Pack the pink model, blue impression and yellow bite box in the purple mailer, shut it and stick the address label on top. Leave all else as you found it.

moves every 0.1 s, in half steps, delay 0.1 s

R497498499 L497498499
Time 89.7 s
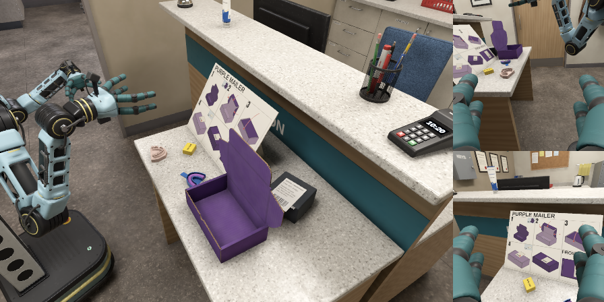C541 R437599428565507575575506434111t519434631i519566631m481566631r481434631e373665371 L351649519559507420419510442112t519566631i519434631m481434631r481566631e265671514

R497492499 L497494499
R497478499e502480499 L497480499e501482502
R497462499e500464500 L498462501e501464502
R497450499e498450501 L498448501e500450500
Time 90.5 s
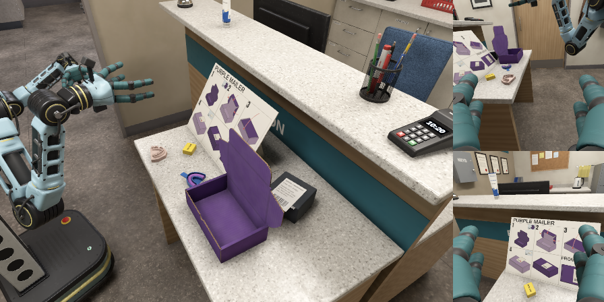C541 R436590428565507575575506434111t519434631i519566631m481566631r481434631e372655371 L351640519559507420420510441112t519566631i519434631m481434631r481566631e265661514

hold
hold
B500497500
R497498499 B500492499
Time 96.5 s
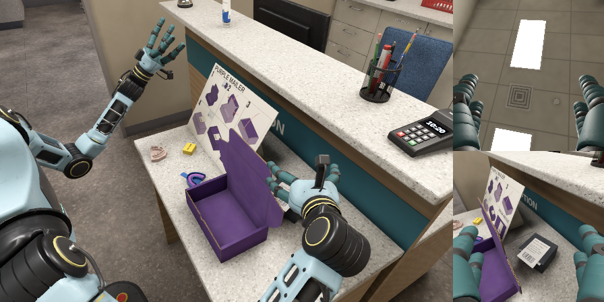C541 R539609357501536593600501499111t519434631i519566631m481566631r481434631e487631268 L458574472567429523471504596112t519566631i519434631m481434631r481566631e371659425

R502524532488478499500 L504522551405544495500
R502524528488478499500 L506530541405544495500
R504524522488480497500 L509536533405542495500
R506524517488482497500 L512540525406542497500
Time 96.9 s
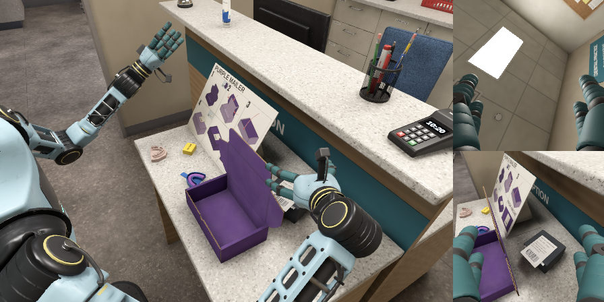C541 R540614362489543590599500512111t519434631i519566631m481566631r481434631e492629275 L460579480573445541498557582112t519566631i519434631m481434631r481566631e361653434

R508524512488484497500 L512544516406540497500
R510524507488484499500 L512548508408538496500
R510522502490486498500 L513552499406536497500
R513520499490486498500 L513554490407534499500
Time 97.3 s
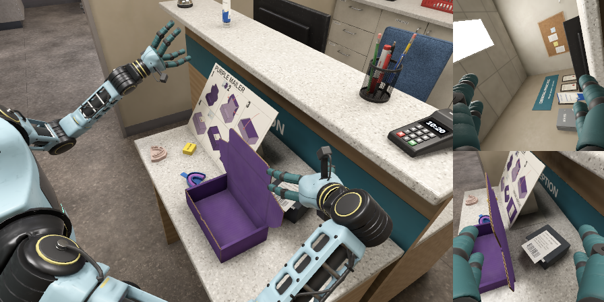C541 R542618363480549585597500522111t519434631i519566631m481566631r481434631e495627280 L462587482582467548515591538112t519566631i519434631m481434631r481566631e356648439

R515520493489488496500 L511554482408532501500
R515518489490490498500 L510556473409528504500
R517516485490492498500 L506558466410526506500
R518516481492492497500 L503558459411522508500
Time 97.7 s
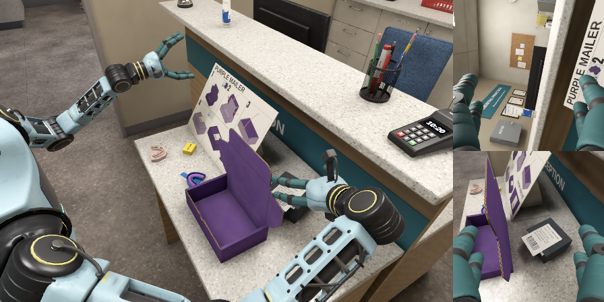C541 R545622362475553581596501529111t519434631i519566631m481566631r481434631e497624284 L465598479590493544516597482112t519566631i519434631m481434631r481566631e355646441

R519514478492494497500 L500558452413520512500e503498501
R518512476492494497500 L495556447416518514500
R519510474493496499500 L489554443420516517500
R518508472495496498500 L483554440421512519500
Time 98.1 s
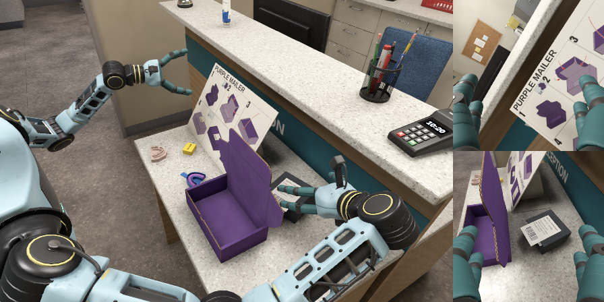C541 R548624358473557577595501533111t519434631i519566631m481566631r481434631e498621286 L465608470593518530506576435112t519566631i519434631m481434631r481566631e355647440

R519508469495498498500 L480552437424510522500
R518508467495498498500 L474548435428506525500
R519504465495500498500 L471546436432506529500
R517504466497500497500 L466544436437504531500
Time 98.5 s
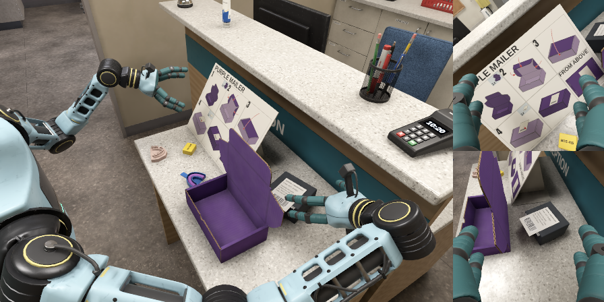C541 R552626352472559575594501534111t519434631i519566631m481566631r481434631e499618287 L461618458591540513495541409112t519566631i519434631m481434631r481566631e356648439

R517502466497500497500 L463540438442502531500
R515502466497500497500 L460536441447500533500
R514500469497502497500 L460532446453500533500
R508498479 L470522463469500523500
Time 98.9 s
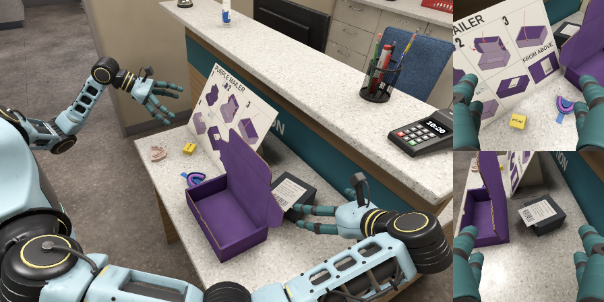C541 R556627346473561574594500534111t519434631i519566631m481566631r481434631e499616287 L454626446580559495490505401112t519566631i519434631m481434631r481566631e357648439

hold
R498498496
hold
hold
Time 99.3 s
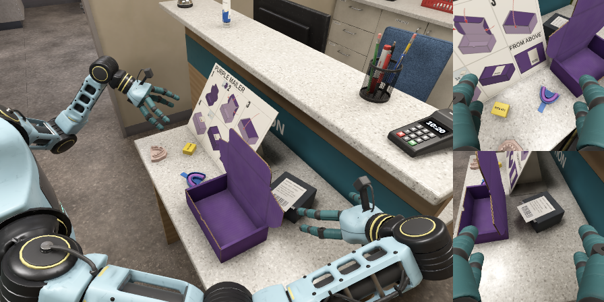C541 R556627345474562574594500533111t519434631i519566631m481566631r481434631e499615286 L453626445578562492490500401112t519566631i519434631m481434631r481566631e357648439

hold
hold
R494496501 L496498500
hold
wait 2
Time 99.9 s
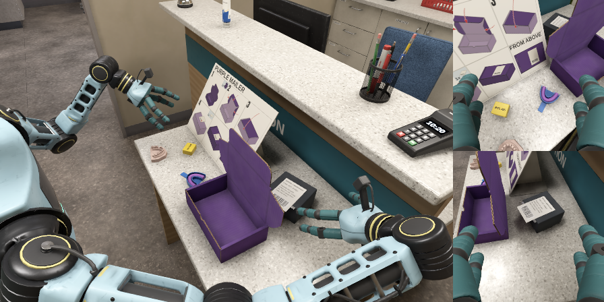C541 R556626345474562574594500533111t519434631i519566631m481566631r481434631e499616286 L453626445578562492490501401112t519566631i519434631m481434631r481566631e357648439

hold
L489512505499494507500t500498501i500504501m500503501r500497501
L479530512498490514500t500493502i500510503m500510503r500490503
L466554522497482526500t500498500i500504501m500504501r500496501
L454572530497478537500t500494502i500510503m500510503r500490503
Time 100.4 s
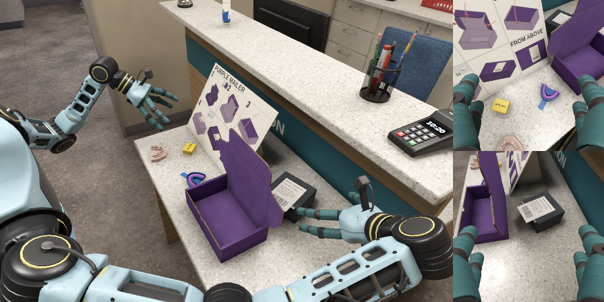C541 R556626345474562574594500533111t519434631i519566631m481566631r481434631e499616286 L451629446576565495493499400108t519562632i519439632m481438632r481562633e355647439

L444588537497472546500t500503499i500496499m500496499r500504499
L440596541497468550500t500498501i500503501m500503501r500497501
L437602545496466553500t500495501i500507501m500507501r500493501
L439602544495466551500t500492502i500512502m500512502r500488502
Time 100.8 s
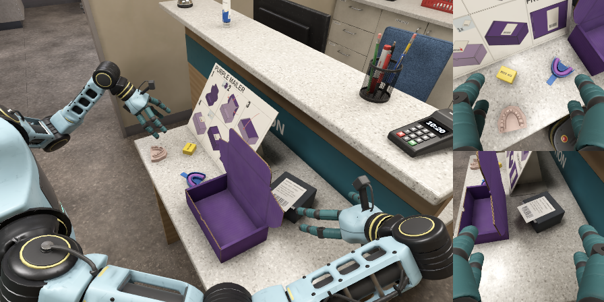C541 R556626345474562574594500533111t519434631i519566631m481566631r481434631e499616286 L440647454553585505513497401102t519560633i519442634m481442634r481558634e350646440

L445598539495472546500
L454588530497476537500t500506498i500490497m500491497r500510497
L471572518498486525500m500487496
L485552507t500508497
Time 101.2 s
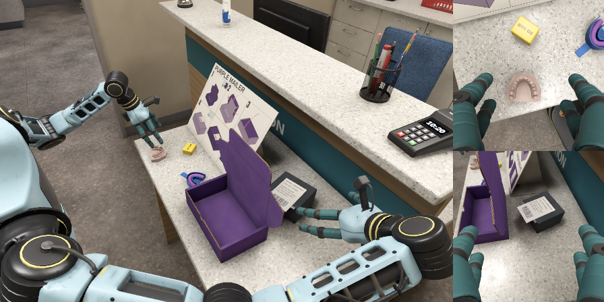C541 R556626345474562574594500533111t519434631i519566631m481566631r481434631e499616286 L432662459533594508527499404096t519558633i519446634m481446634r481554634e347646440

L495530503r500506498
hold
L497504499
hold
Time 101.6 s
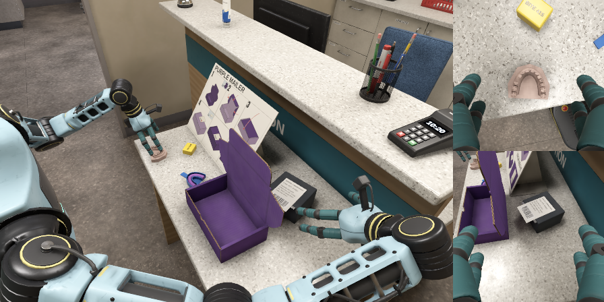C541 R556626345474562574594500533111t519434631i519566631m481566631r481434631e499616286 L431667460529595508529500404111t519564631i519437631m481437631r481563631e347646439

hold
hold
L505518502502502499500t500488500i500511500m500512500r500489500
L512536503502506499500
L514552502t500488500i500511500m500512500r500489500
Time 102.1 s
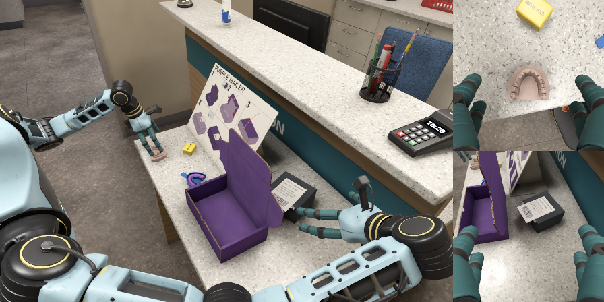C541 R556626345474562574594500533111t519434631i519566631m481566631r481434631e499616286 L433671460529595509527500404092t519553631i519445632m481446631r481555632e347647439

L512556501t500489499i500510499m500511499r500490499
L507552501499502498500t500488500i500510500m500512500r500490500
L504544500t500488500i500510500m500512500r500489500
L501528502t500494500i500511500m500506500r500489500
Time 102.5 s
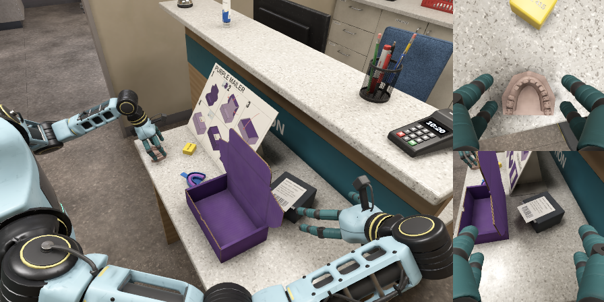C541 R556626345474562574594500533111t519434631i519566631m481566631r481434631e499616286 L434679460530595508526500403071t519542631i519455631m481457631r481545631e347649437

L500514500502500499500t500495500i500504500m500505500r500496500
Lt500498500i500504500m500499500r500501500
Lm500503500r500498500
Lt500494499i500510499m500512499r500488499
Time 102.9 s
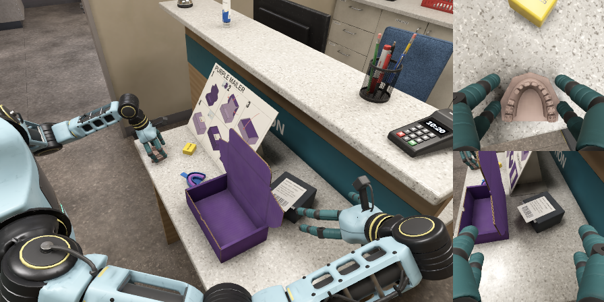C541 R556626345474562574594500533111t519434631i519566631m481566631r481434631e499616286 L434681460530595508526500403061t519538631i519460632m481458631r481544631e347649436

Lt500488498i500519497m500521498r500479498
Lt500486498i500522496m500525497r500475497
Lt500504501i500496500m500504500r500494500
Lm500504500r500493500
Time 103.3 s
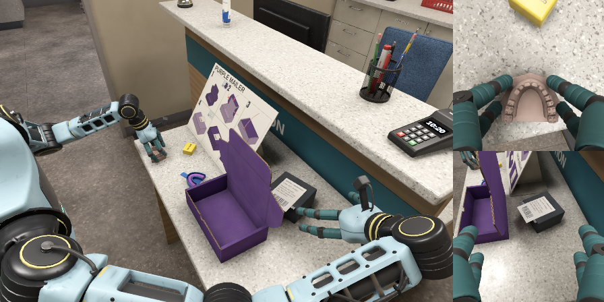C541 R556626345474562574594500533111t519434631i519566631m481566631r481434631e499616286 L434681460530595508526500403033t519527630i519477629m481459631r481542631e347649436

Lt500512502m500505500
Lt500505500m500507500r500491500
Lm500508500r500490500
Lm500509500r500489500
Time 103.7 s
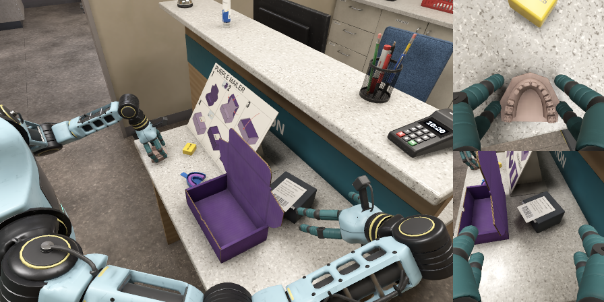C541 R556626345474562574594500533111t519434631i519566631m481566631r481434631e499616286 L434681460530595508526500403058t519537631i519463631m481458631r481542631e347649436

Lm500510500r500488499
Lm500511500r500487499
hold
L497488499t500501500i500498500
L497468499
L508446488m500512499r500487499
L524430467
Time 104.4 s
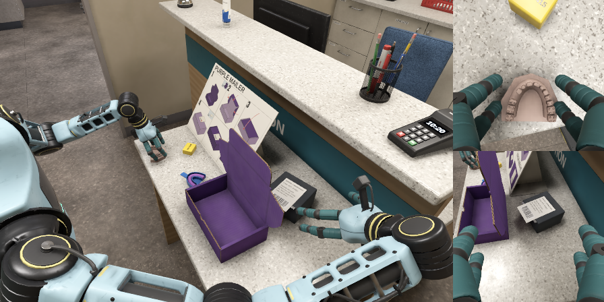C541 R556626345474562574594500533111t519434631i519566631m481566631r481434631e499616286 L435677460530595508526500403060t519538631i519462631m481460631r481538631e347649437

R497498497 L547432439500498500500m500511499
L564444415
L576456401500496500500e595506496
L581462394e597492499
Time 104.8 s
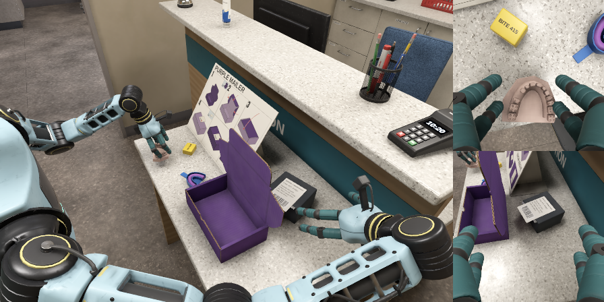C541 R556626345474562574594500533111t519434631i519566631m481566631r481434631e499616286 L445667448530595509527501404060t519538631i519462631m481461631r481538631e360649438

L581464394499496498500e597478504
L580466392497496499500e596462508
L580468392497496499500m500511499r500491500e599458505
L580470392497496499500e602452497
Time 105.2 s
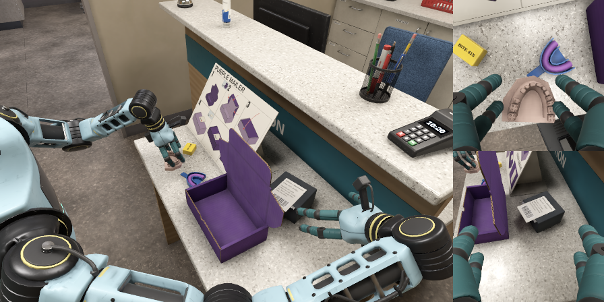C541 R556626345474562574594500533111t519434631i519566631m481566631r481434631e499616286 L459661430529595510530501405061t519538631i519462631m481461631r481538631e377644439

L579472391499492498500e604462476
L579478391499490498500e605472456
L579486389499486498500e603480437
L577496385497482499500e597484424
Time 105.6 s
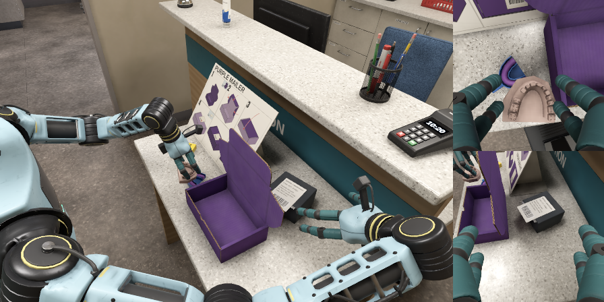C541 R556626345474562574594500533111t519434631i519566631m481566631r481434631e499616286 L474658411528595512535501406061t519538631i519462631m481461631r481539631e395639433

L575502386497478499500
L570506390499478498500r500490499
L556514412499482498500
L535526442498488496500
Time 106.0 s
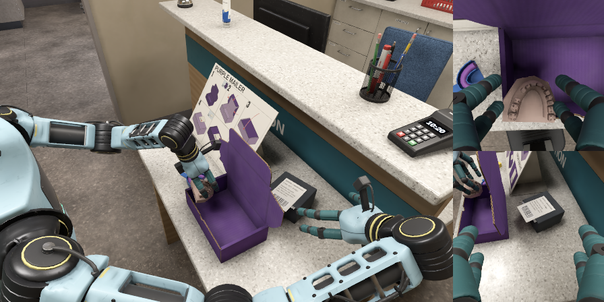C541 R556626345474562574594500533111t519434631i519566631m481566631r481434631e499616286 L486659393526595515547501412061t519538631i519462631m481461631r481539631e410636419

L516528473
hold
hold
hold
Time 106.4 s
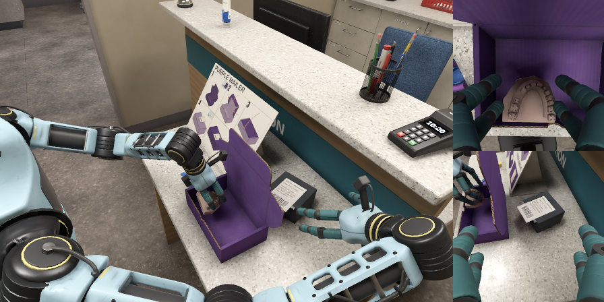C541 R556626345474562574594500533111t519434631i519566631m481566631r481434631e499616286 L489662390527595515549500413061t519538631i519462631m481461631r481539631e411637416

L497500499500500500500
Lr500490498
L497502499t500499500i500502500m500507499r500494499
L496516502500498500500t500495500i500507500m500509499r500492499
